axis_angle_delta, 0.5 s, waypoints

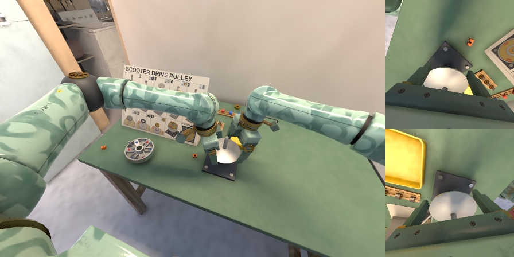R 518 0 92, -8 17 -98, -87 -50 -1, 105. L 474 77 92, 11 -19 -98, 87 49 1, 85. Base. Camera 150 29 521, 67 25 -70, 35 -94 0

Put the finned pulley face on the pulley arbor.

right position: -0.3 0.3 -2.6; rotation: 0.77 0.48 0.42 0.6; gripper: 9.0
left position: 0.2 -0.1 -2.5; rotation: -0.32 -0.57 0.75 0.8; gripper: 8.5
base: 0.0 0.0 0.0
